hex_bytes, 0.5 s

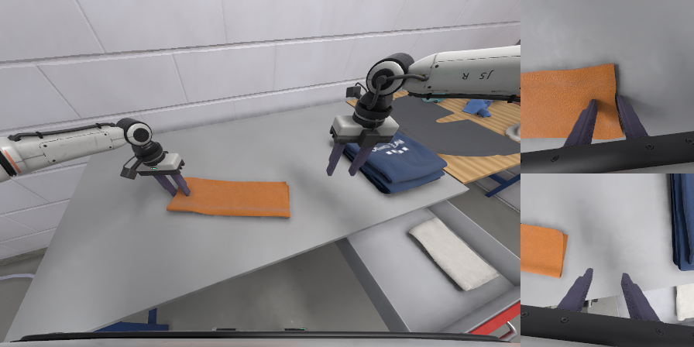R 239 375 350, 0 100 0, 100 0 0, 56. L -289 512 371, 11 99 0, -99 11 5, 40. Base. Head 0 48. Camera 1328, 0 74 67, 100 0 0

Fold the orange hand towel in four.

80080080080080080090C7FC7A080E8AD8117FCD00800800800800800
